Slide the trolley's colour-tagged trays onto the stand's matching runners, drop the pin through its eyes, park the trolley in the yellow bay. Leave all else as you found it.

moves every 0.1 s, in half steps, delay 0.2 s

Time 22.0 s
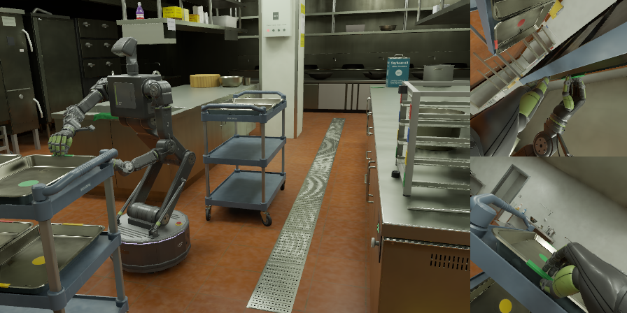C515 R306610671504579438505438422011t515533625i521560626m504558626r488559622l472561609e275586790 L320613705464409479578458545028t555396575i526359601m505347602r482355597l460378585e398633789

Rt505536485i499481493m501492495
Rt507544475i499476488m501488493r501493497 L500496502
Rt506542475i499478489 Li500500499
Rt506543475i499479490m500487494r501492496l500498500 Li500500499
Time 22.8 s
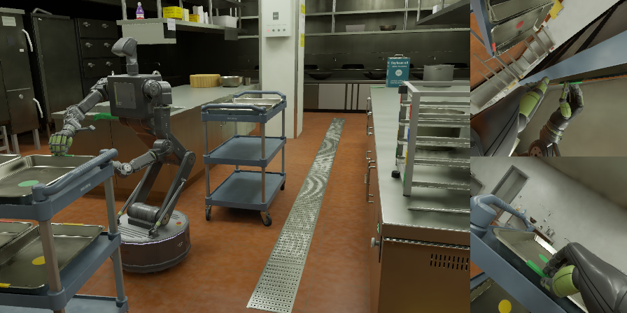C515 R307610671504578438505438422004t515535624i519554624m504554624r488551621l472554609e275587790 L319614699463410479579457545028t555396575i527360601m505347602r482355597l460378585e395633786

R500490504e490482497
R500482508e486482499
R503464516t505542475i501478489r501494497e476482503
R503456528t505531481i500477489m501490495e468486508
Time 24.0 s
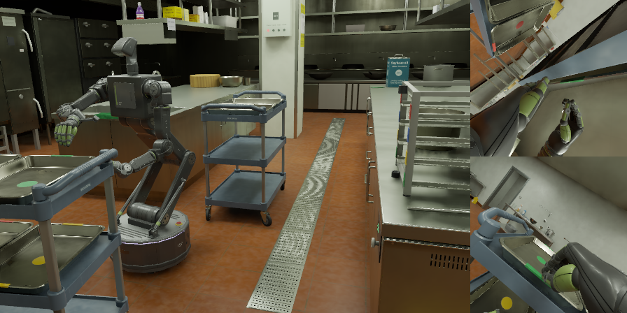C515 R308601683504579439505438421000t516546623i521555626m504548624r488550622l472553609e263585796 L319614699463410479578457545028t555396575i526360601m505347602r482355597l460378585e395633786

R498496496t501510494i498490495m500500499r500503500l500502500
R493496486t499493500i497501499m499509501r500509500l500508501
R489498477t499478502i500513501m500512501r500513500l500515500
R486498467t499475502i501515501m499517502r500509499
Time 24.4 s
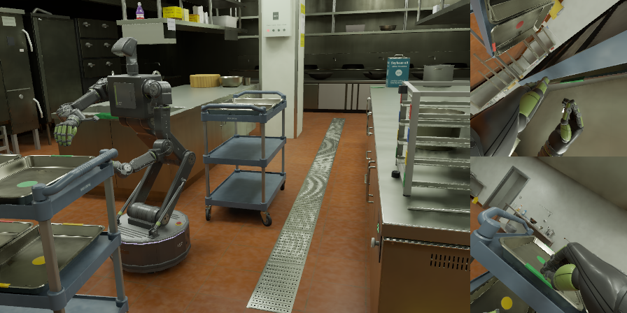C515 R308601682504579439506438421000t515550622i523554626m504548624r488551622l472553609e263584795 L319614699463410479579457545028t555396575i526360601m505347602r482355597l460378585e395633786

R488496467t499480502i499512500m500513501r500510500l501509499
R491496474r500506500l501504500e515478483
R493496488t500498501e505482490
R496496498i499500500l500501500
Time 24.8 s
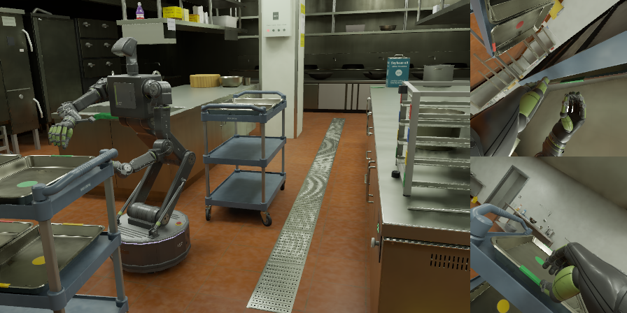C515 R306601675504579439506439421024t514527623i523568627m504565625r488564621l472568609e266581792 L319614699463410479578457545028t555396575i526360601m505347602r482355597l460378585e395633786

hold
Ri500499500
Rt501501500
R502504498500502500500
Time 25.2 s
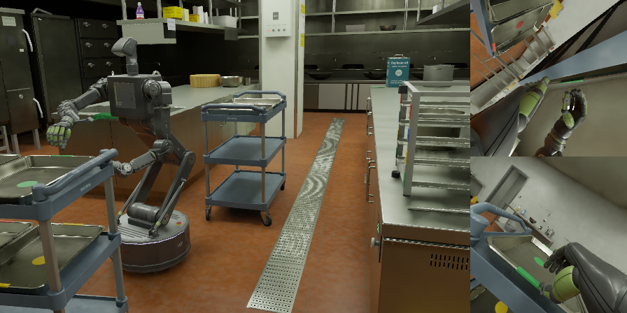C515 R305601673504579439505438421028t514525624i521569626m504567625r488568621l473569609e267579791 L319614699463410479579457545028t555396575i526359601m505347602r482355597l460378585e395633786

R502512492e514496493 L500498500
R501522482e523492487 L500498496
R501530474e535492482 L498498494i500501500
R503532474e539492482 L498498494i500497496
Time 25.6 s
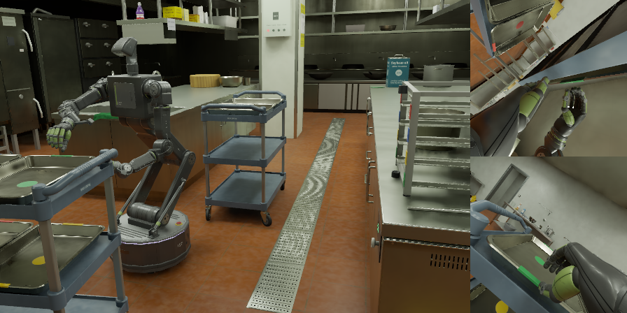C515 R305602672504579439505439421027t515526624i522568626m504567625r488568621l473570609e269579790 L319614699463410479579457545028t555396575i526359601m505347602r482355597l460378585e395633786

R501526480t500502500i499496500m500497500r500498500l500498500e537496486 L498498494
R499516488t500501500i499493500m500495500r500495500l500495500 L498500492
R500508494m500495500 L498498492
Rt500499500i500493499m500495500r500495500l500495500 L498498494
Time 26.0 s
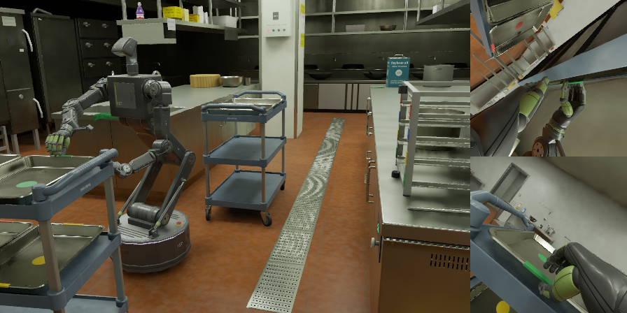C515 R305610666504579439505439421024t515526624i521566626m504566625r488567621l472569609e276577786 L318614697463410479579457545028t555396575i526360601m505347602r482355597l460378585e394633785

R500498502i500493500m500495500r500495500l500495500 L498498494i500501500
Ri500494500m500495500r500495500l500495500 L498498494i501497496
Ri500494500m500494500r500495500l500495500 L498498494
Ri500494499m500494500r500495500l500495500
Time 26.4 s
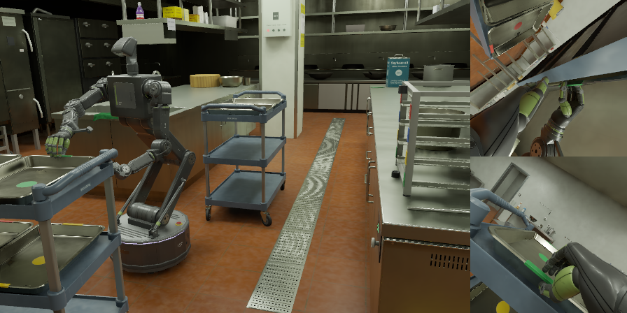C515 R305611665504579439505439421018t515526624i521558626m504560626r488561621l472563609e279578786 L318615695463410479579457545028t555396575i526360601m505347602r482355597l460378585e393632783

Rm500494500r500495500l500495500 L500498500
Rt500504499m500499499r500494500l500495500 Li500501500
Rt501517496i500492497m500497498r500493500l500493500 Li500497496
Rt503532489i499484493m501494496
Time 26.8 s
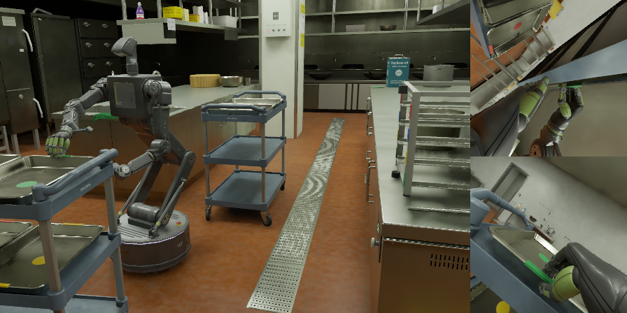C515 R305611665504579439505439421012t515526624i521552626m504553626r488555622l472557609e279578786 L318615694463410479579457545028t555396575i527359600m505347602r482355597l460378585e392632782

Rt505540481i498477488m501490495
Rt504534483i497478488m501493496
Rt504535481i497474485m500492495
Ri497473484r500499500 Li500501500
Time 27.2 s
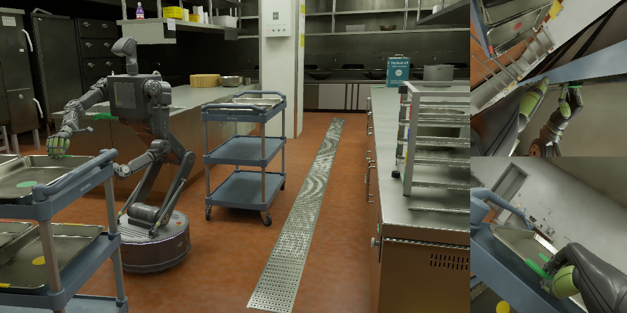C515 R305611665503579438504438421000t517536622i522552626m505550623r488548622l472550609e279578786 L318615694463410479579457545028t555396575i526359600m505347602r482355597l460378585e392632781

Rm500491494r501493496 Li500497496
R500490506t503531483
R501482510
R501470516m502492496r501496498
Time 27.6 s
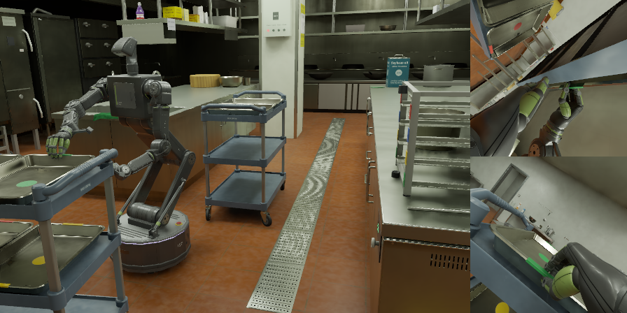C515 R305611665504578438505438422000t517538621i521552625m503550623r487547621l472550609e279578786 L318615694463410479579457545028t555396575i526360602m505347602r482355597l460378585e392632782

R503458526 Li500501500
R506460546 Li501498497
R510470568 Li501497496
R515480587t501530484i497473484e432508538
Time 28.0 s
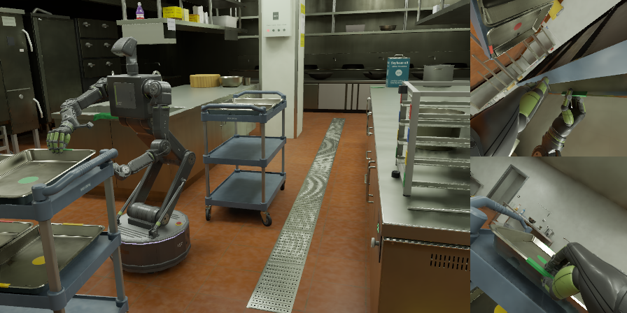C515 R306604669504578438505438422000t517539621i521551625m504550623r487547621l472550609e274577787 L318615694463410479579457545027t555396575i526361602m505347602r482355597l460378585e392632782

R517484601e434510542
R520490607e442518545
R520490609e452520545 Li500497496
R520492607e458516542
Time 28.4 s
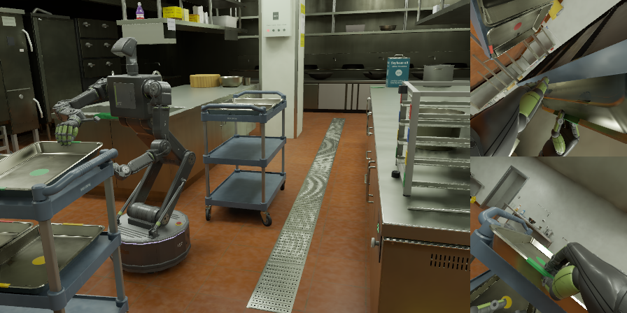C515 R308601685503578438504438422000t517539621i521551625m504549623r487547621l472550609e259580795 L318615694463410479579457545028t555396575i527360601m505347602r482355597l460378585e392632782

R520492607e462512540
R520494607e468514538 L498494502
R522492607e474514535 L498488502
R522494605502500498500e478514533 L500472502
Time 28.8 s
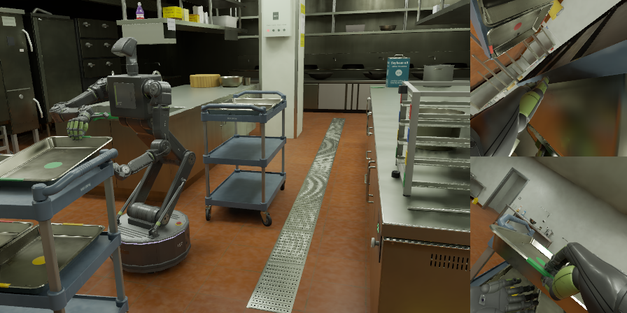C515 R312600711503578438505438422000t517539621i521551625m504549623r487546621l472550609e249584805 L318615694463410479578457545028t555396575i526359601m505347602r482355597l460378585e392632782

R520494603t500529485m500492495r502496498e482514531 L500456502
R517494589e487512525 L500446502
R514496567r502495497e491508517 L500438504
R508492538 L500434502
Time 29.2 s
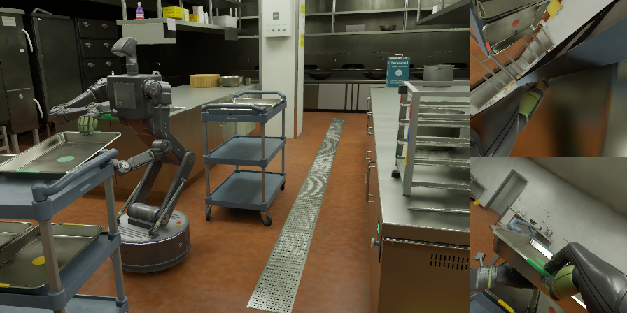C515 R316600734504578438504438422000t517539621i521551625m503549623r488547621l472550609e244588814 L318608694463410479578457545028t555396575i526359601m505347602r482355597l460378585e394632781

R503484514 L500430498
R502464500 L500412492t502501500i503504504
R502440494 L498404492t502501501i503504504m500501501e498490468
R499426490i497472484m503491495r500495497 L497400490t502501501i503501500r500499499e492488466
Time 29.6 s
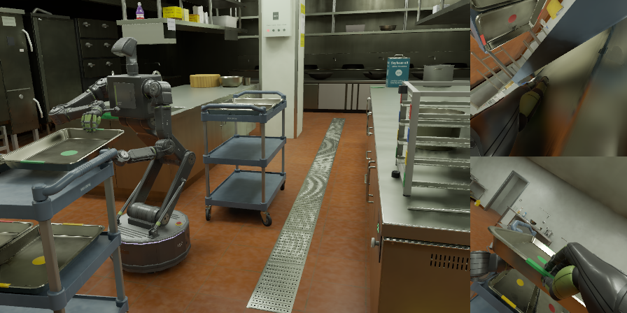C515 R317597740504578438504438422000t517539621i521551625m502549623r489547621l472550609e243589815 L318596693462411477578455544030t555396574i524356596m505346601r482355597l460378585e399631780

R497422488 L497406488t502501501i503500499r500501500e500484456
R497436490 L497424490t499500501i503500498m499501501
R500458494t499528486i497472483m500491495 L498446494t498500501i503501499m499501502r500499499
R500478498 L498466498i502504502r500500501
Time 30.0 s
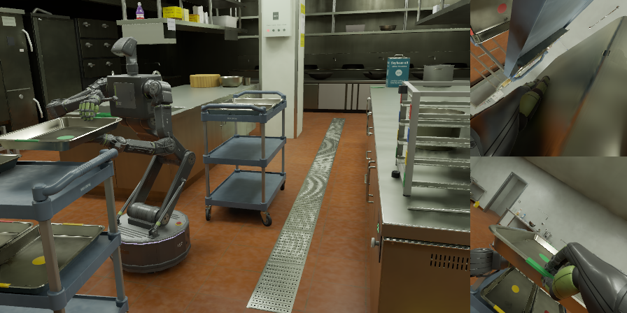C515 R317583738504578438504437422000t517539621i521551625m505549623r488547620l472550609e243580810 L317579691462410478578456544030t557397574i526356597m505346601r482354597l460378585e401628772

R500492502 Lt498500501i503501499
Lt498500501i503502500m500503503r500501501l500501501
Li502501498l500500501
Lt498500502r500501501
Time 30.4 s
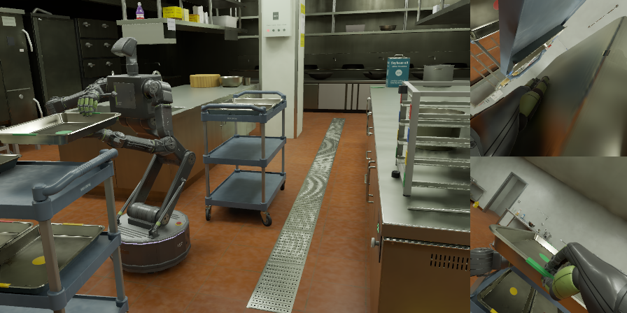C515 R317577736504578438504438422000t517539621i521551625m506549623r487547620l472550609e243576808 L317573690462410478578456544031t556396574i528356595m504345600r482354596l460378585e403626767

Lt498500502i500501500m500503503l500499500 B496503505
Li499501502m500503504r500502501 B485509517
Li498499502r501500500 B472517531
Lt500501502i498500503r501502501l500499499 B461524543
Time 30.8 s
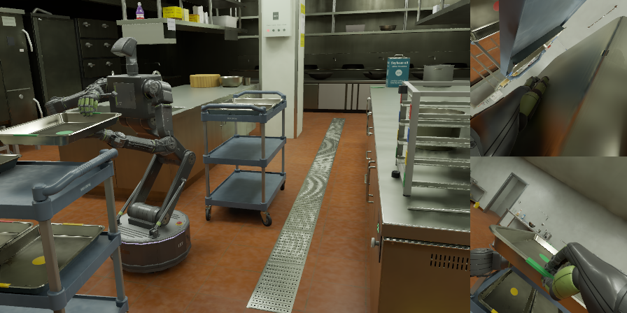C515 R318577736505578438505438422000t517539621i521551625m506549623r487546620l472550609e244576807 L319573689462410477577456545029t555396574i529357594m504346600r482354597l460377585e404626768

Lr501500499 B454528551
Li499501502m501503503r501501500 B452528554
L496492500498502502500t501501501i499501502r501500498 B455527551
Lr501499497 B461523544
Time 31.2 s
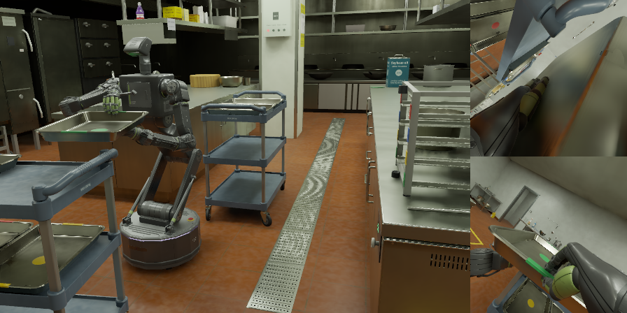C515 R347576742511578439514438423000t516539621i521551625m506549623r487546620l472550609e265576803 L353573696465410474572457554030t555396575i527356596m503346601r482355598l460376584e428627784

Lt501501501i499502502m501503503r501498496 B471517532
Ri497472482m499491494r502495498 Lt501501501i499502502r500498495 B484510519
Rt498527487 Lm500503504r500497494
Lr500497494 B505499504
